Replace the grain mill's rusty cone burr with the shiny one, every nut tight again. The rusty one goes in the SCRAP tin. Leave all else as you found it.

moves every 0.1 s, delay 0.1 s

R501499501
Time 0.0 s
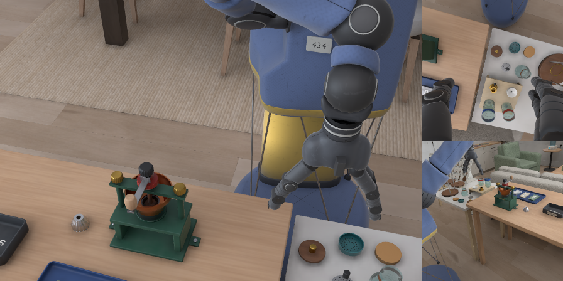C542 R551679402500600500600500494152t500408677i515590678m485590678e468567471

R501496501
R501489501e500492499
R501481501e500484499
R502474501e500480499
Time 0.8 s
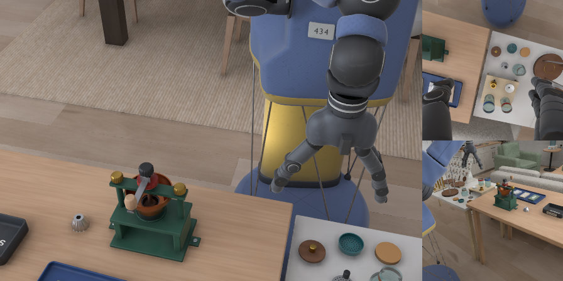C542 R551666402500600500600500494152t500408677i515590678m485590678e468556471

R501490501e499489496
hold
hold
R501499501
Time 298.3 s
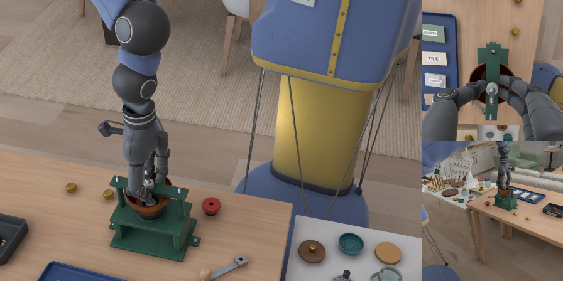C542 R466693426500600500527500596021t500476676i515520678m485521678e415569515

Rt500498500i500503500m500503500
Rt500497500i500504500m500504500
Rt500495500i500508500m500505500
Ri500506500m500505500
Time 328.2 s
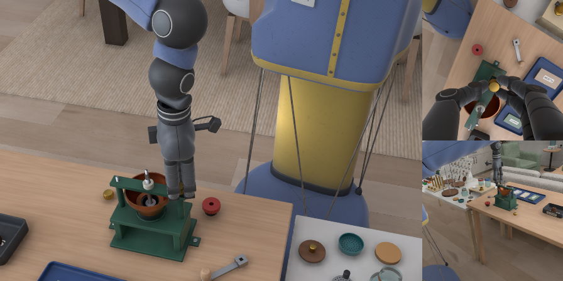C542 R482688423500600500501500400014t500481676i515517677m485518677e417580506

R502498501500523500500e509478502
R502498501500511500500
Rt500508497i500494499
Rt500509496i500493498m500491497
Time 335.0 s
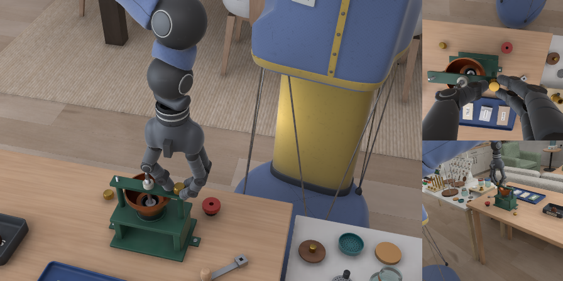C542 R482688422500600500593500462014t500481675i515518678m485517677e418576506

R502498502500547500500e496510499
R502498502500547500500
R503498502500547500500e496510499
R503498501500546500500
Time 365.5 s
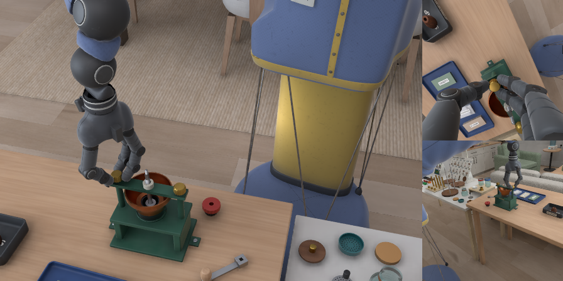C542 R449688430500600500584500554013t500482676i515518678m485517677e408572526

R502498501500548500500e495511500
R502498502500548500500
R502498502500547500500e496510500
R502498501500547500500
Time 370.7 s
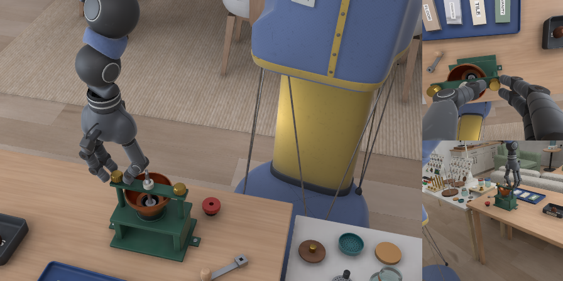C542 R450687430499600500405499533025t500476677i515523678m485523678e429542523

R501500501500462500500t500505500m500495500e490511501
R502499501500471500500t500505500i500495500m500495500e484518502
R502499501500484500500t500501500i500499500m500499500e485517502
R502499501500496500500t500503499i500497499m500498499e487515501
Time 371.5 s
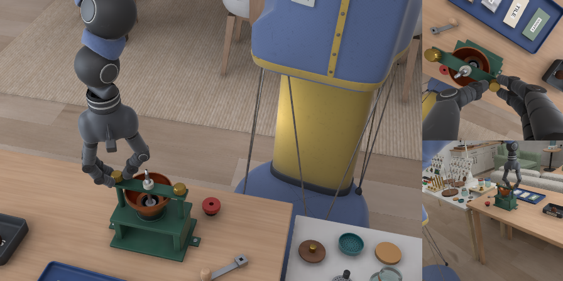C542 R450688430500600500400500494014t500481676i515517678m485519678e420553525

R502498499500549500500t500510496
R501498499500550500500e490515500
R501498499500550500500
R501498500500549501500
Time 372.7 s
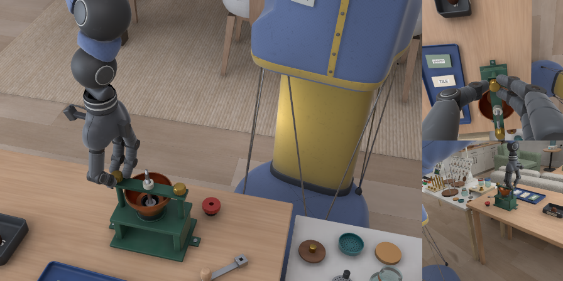C542 R449688430500600500557500582013t500482676i515517678m485518678e409569526

R502497501500549500500
R502497501500549500500e495512499
R502498501500548500500
R502497501500547500500e496510499
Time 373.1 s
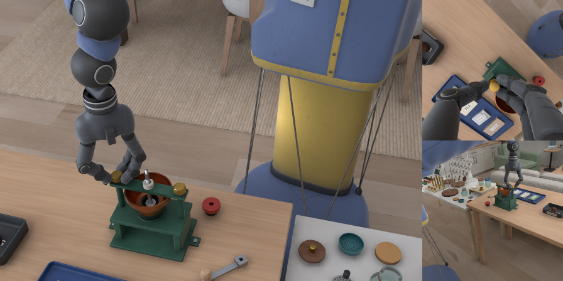C542 R448688430500600500597500523013t500482676i515517678m485518678e407574527

R502497500500547500500
R502497500500548500500e496510499
R502497500500548500500
R503497500500547500500e497509499
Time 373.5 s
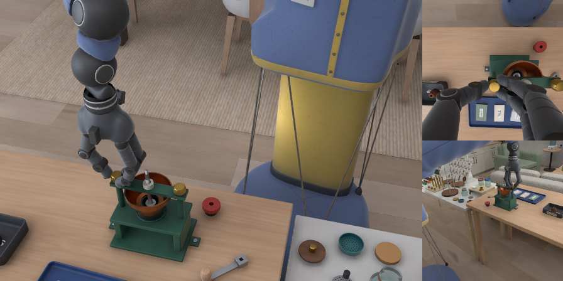C542 R448688431500600500588500453013t500482676i515517678m485518678e405578527

R503497500500547500500
R503497500500547500500e497509500
R503497500500548500500
R503497500500547500500e497508499
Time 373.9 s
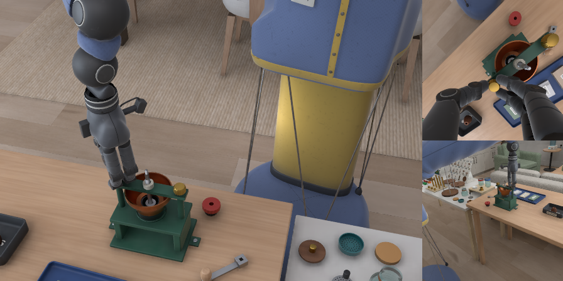C542 R449688431500600500537500407013t500481676i515516677m485518677e404581527

R503497500500547500500
R503497500500545501500e499505498
R503498500500538501500e503492500
R502497500499527500500e506483502
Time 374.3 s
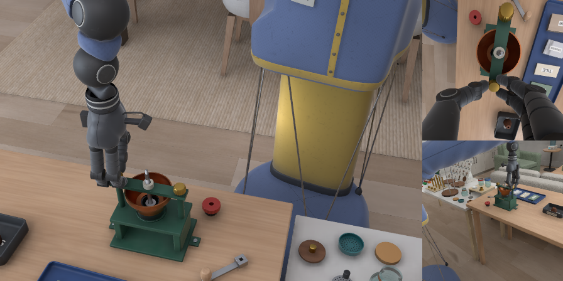C542 R450688431500600501470500405013t500481676i515516677m485518677e404581526

R502497500499515500500
hold
hold
hold
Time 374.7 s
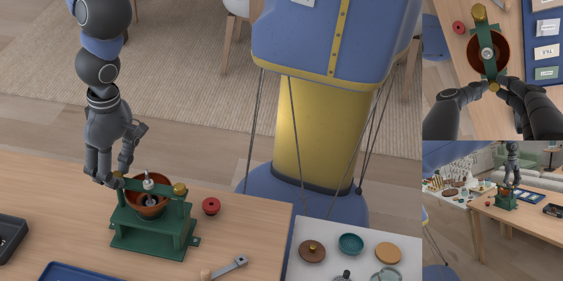C542 R450688431500600500452500412013t500481676i515516677m485518678e405578527

Rt500507498i500496499m500494498e503495499
R501497500500499500500t500502499i500499499m500498499e504490500
R501496500t500499500i500501500m500501500e504490500
R501496500500498500500t500498500i500502500m500502500e504491500
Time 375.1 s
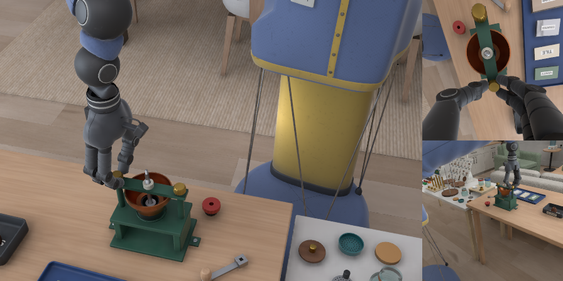C542 R450688431500600500453500412015t500480676i515517678m485518678e407574527

R501496501500489500500t500497500i500503500m500503500e503493500
R501497501500478500500i500503500m500503500e502496500
R500498501500466500500
R500499501500457500500t500499500i500503500e503494500
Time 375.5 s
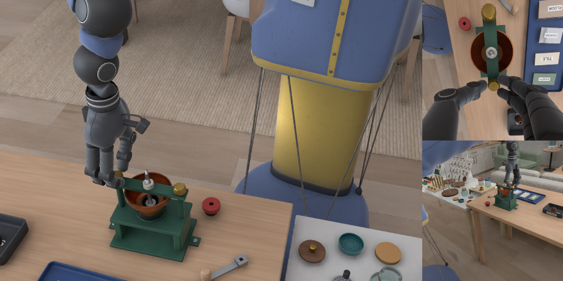C542 R450687431500600500475500403021t500477676i515520678m485522678e408571527

R500498500500454500500t500499500m500501500
R500498500500456500500t500498500i500502500
R500499500500456500500m500501500
R500499500499454500500i500501500
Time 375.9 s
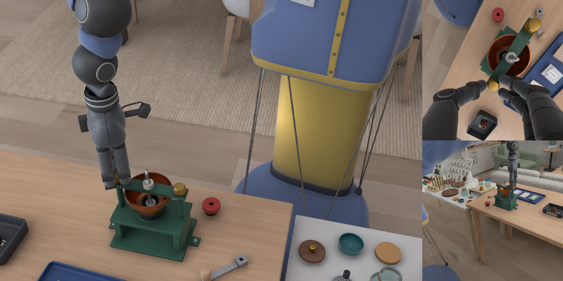C542 R449687431500600501540500409024t500476676i515522678m485523678e410568527

R500498500499453500500
R500498500500452500500
R501498499500451500500e506491497
R502499499500451500500
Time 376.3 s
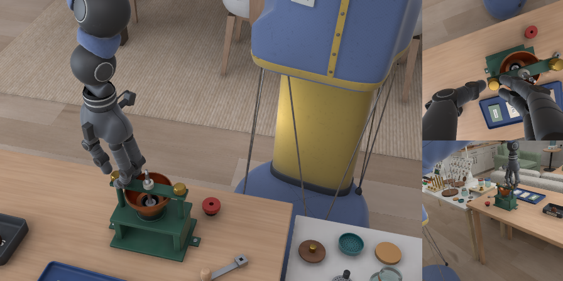C542 R448687431500600500590500457025t500475676i515523678m485523678e411565527

R502498499500450501500e508490496
R501498499499450500500
R501498499499451500500e507490498
R501499500500451500500
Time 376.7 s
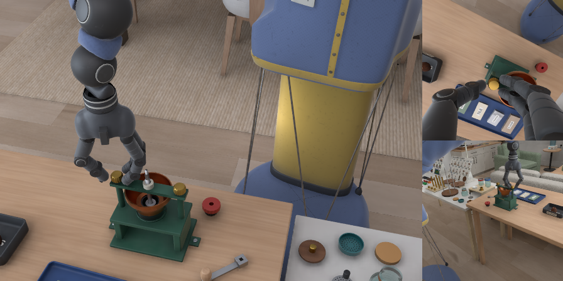C542 R449687430500600500595500530025t500475676i515523678m485523678e414560526

R503498499500450500500e510488496
R503499499500450500500
R502498500500451500500
R503498501500451500500e509489497
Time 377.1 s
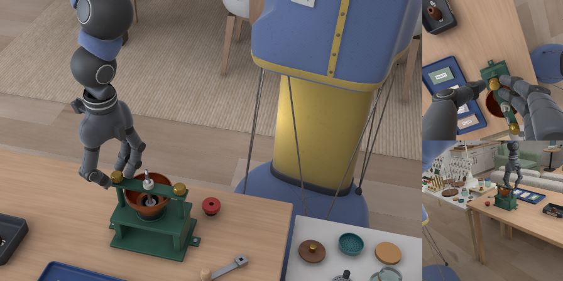C542 R449687429500600500557500582025t500475676i515523678m485523678e418556525

R503498501499450500500
R503498500499451500500e510488497
R502498501500451500500
R502498501500451500500e511488497
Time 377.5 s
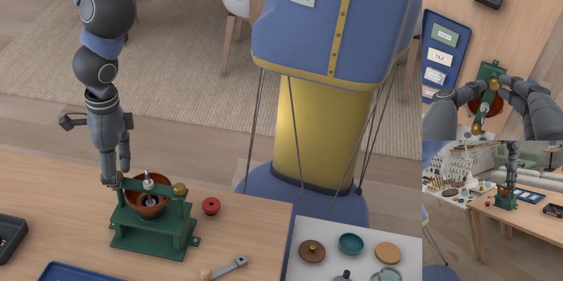C542 R450687429500600500478500597025t500475676i515523678m485523678e424548524

R502498501500450500500
R503499502500451500500
R503499502500452500500
R502498502500452500500e504496499
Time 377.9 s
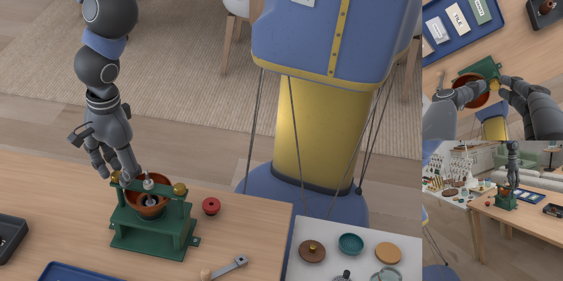C542 R450687430500600500418499557025t500475676i515523678m485523678e429543523

R502498502500453499500e499501500
R501500502500455499500t500503500i500496500m500496500e496504501
R500500502499462500500t500504500m500495500e490511501
R501499501500471500500t500504500i500495500m500495500e483518502
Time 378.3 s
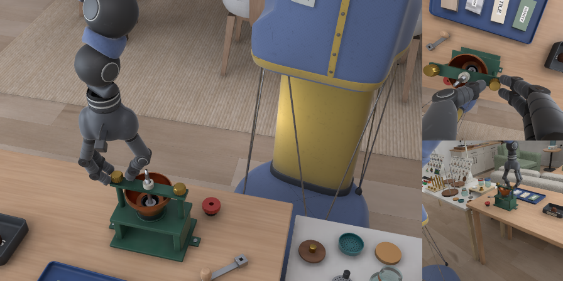C542 R450687430500600500400500492023t500476676i515522678m485522678e428544524

R501499501500483500500t500504500i500495500m500495500e484518501
R501500500500496500500t500501500i500499500m500499500e487516500
R502500500500510500500t500504499i500498499m500497499e486519500
R502499500500523500500t500507497i500496498m500495498
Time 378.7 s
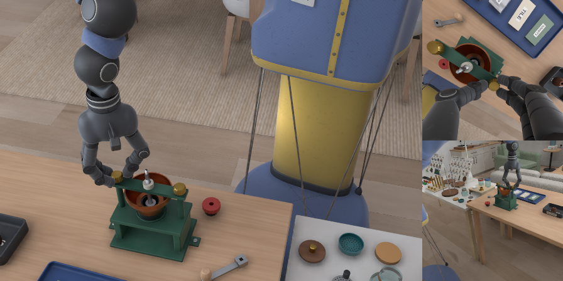C542 R450688430500600500403500474017t500479677i515519678m485519678e421551525

R502499500500535501500t500509497i500494498m500493497
R502498499500545501500t500507497i500495498
R501498499500549500500t500507497i500495498m500493497
R501498499500550500500t500508497i500493498m500491497e491515499
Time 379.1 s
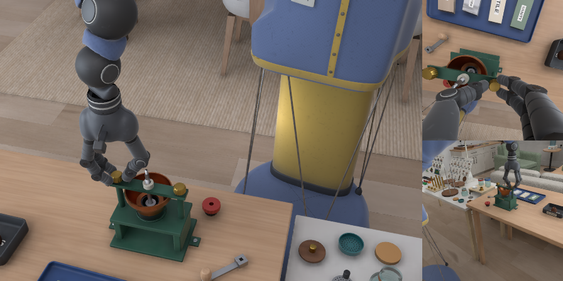C542 R450688430500600500402500520014t500481676i515518678m485519678e418555525

R501498499500550500500i500494498
R501498499500550500500t500509497i500493498m500491497
R501498499500550500500e493513499
R501498500500549501500
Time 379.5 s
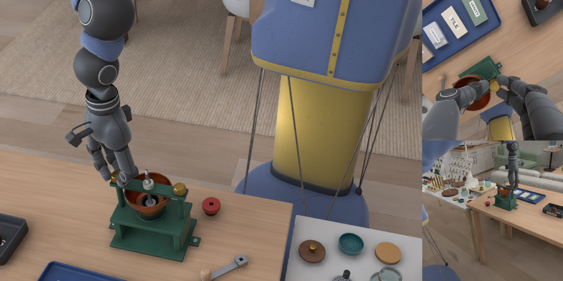C542 R450688430500600500450500587014t500481676i515517677m485518678e414562525

R501498500500549501500
R500498500500550500500e493513499
R500498500500550500500
R501498501500549500500
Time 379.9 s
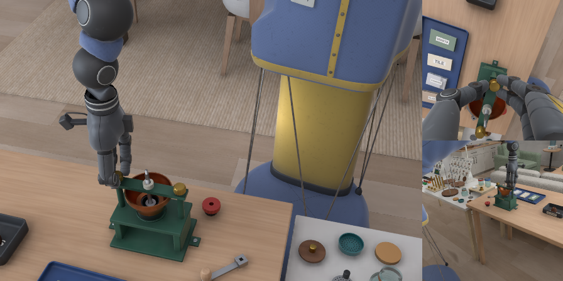C542 R449688429500600500523500597014t500482676i515518678m485518678e411567526

R501498501500549500500e494512500
R501498501500550500500
R501498501500550500500
R501498501500549500500e495511500
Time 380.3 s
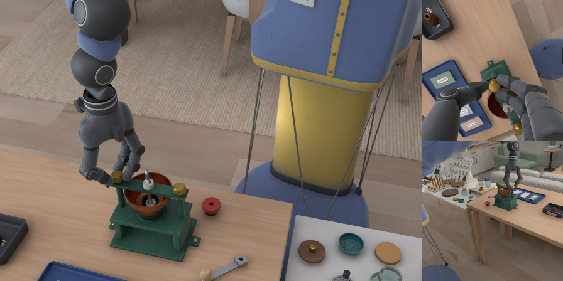C542 R449688430500600500577500564014t500481676i515517678m485518678e409570526

R502498501500548500500
R502497501500547500500
R502498501500547500500e496510499
R502498501500548500500
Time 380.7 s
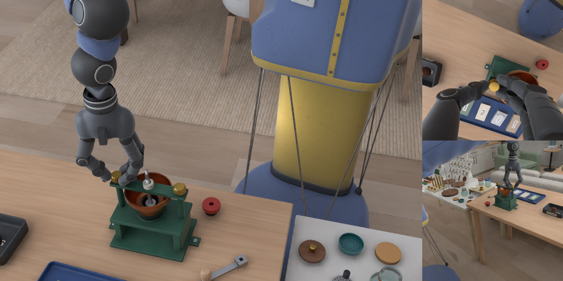C542 R448688431500600500599500488014t500481676i515517678m485518678e406576527

R502497501500548500500
R502498500500548500500e497509499
R502498500500547500500
R503497500500547500500
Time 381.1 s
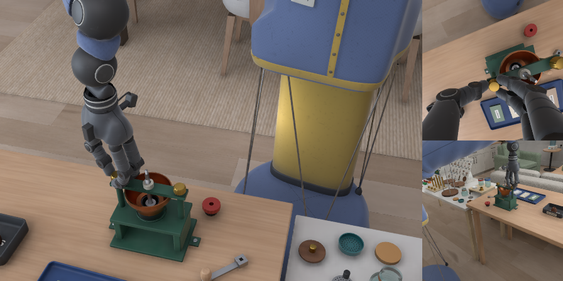C542 R449688431500600500567500426014t500481676i515517677m485517678e404579527

R503498500500547500500e497509499
R503498500500548500500
R503497500500548500500e498507499
R503497500500545500500e499504499
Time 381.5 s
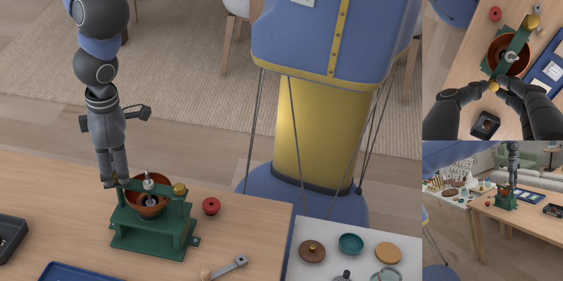C542 R449688431500600500511500401014t500481676i515517677m485517678e404582527

R503497500500538501500e503493499
R502498500500528501500e506484500
R502497500500515500500
hold
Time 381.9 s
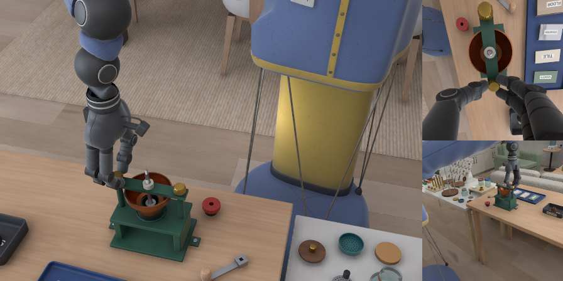C542 R450688431499600500453500411014t500481676i515517677m485517678e405578526

Ri500495498m500493497
Rt500510496m500492497
Rt500507497i500496498m500494498e500498501
Rt500502499i500499499m500498499e502494501
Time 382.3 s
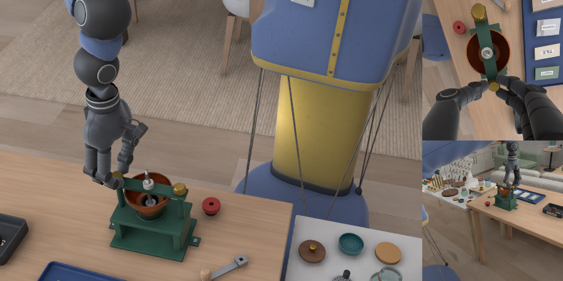C542 R450688431500600500452500412014t500481676i515517677m485517678e405577526

Rt500499500i500501500m500501500e503492500
R502497500500499500500t500498500i500502500m500502500e503492500
R501496501500496500500t500497500i500503500m500503500e503492501
R501496501500487500500t500497500i500503500m500503500e503494501
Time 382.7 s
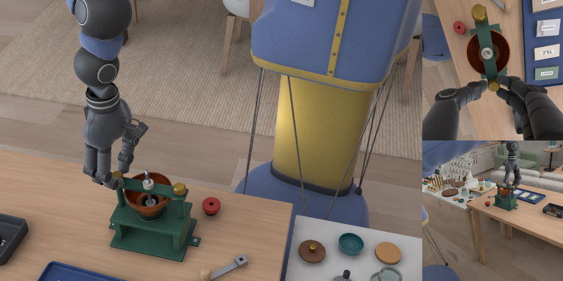C542 R450688431500600500453500412017t500479676i515518678m485519678e407574526

R501498501500476500500e502495501
R500499501499465500500t500499500
R500498500499457500500e503494500
R500498501500455500500i500502500m500501500
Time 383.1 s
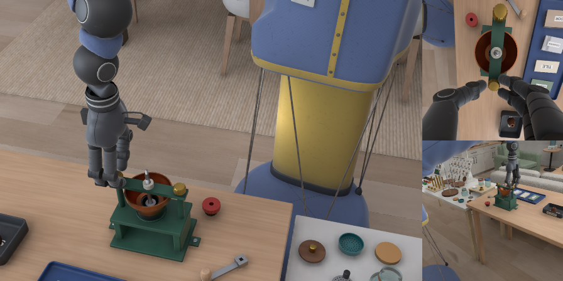C542 R449687431500600500493500400023t500476676i515521678m485522678e408570527

R500498500500456501500t500499500
R499499500500456500500
R500499500500454500500
R500498499500453500500
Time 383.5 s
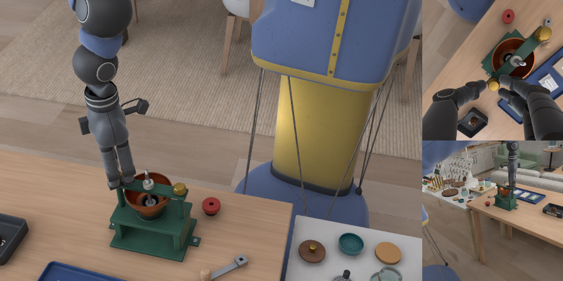C542 R449687431500600500557500418025t500475676i515523678m485523678e410567527

R501498499500452500500
R501498500500450500500e505492498
R501499500500450500500
R502498499499450500500e507489498
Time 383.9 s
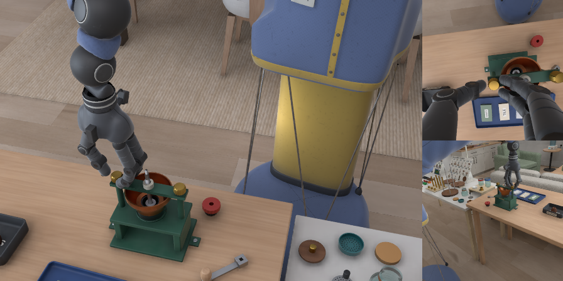C542 R448687431500600501595500468025t500475676i515523678m485523678e411565527

R501498499499451500500
R501498499500451500500e508490497
R502499499500451500500
R503498499500451500500e509489496
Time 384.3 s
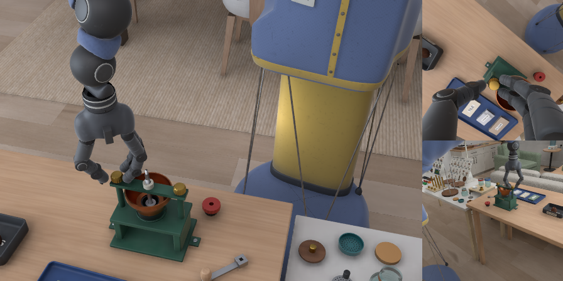C542 R448687430500600500591500541025t500475676i515523678m485523678e415560526

R502498500500450500500
R502498500499450500500e509489497
R503499500499451500500
R503498501500451500500
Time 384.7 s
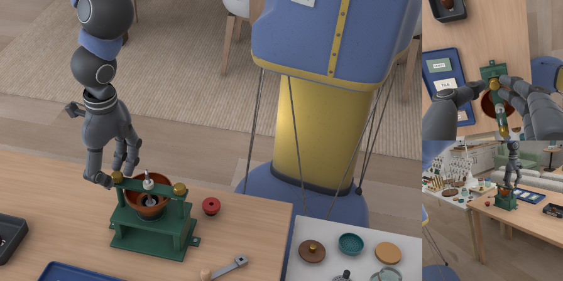C542 R449687429500600500530500595025t500475676i515523678m485523678e420553525

R503498501500451500500e510489497
R503498501500450500500
R503498501500450500500e511488497
R502498501500451500500
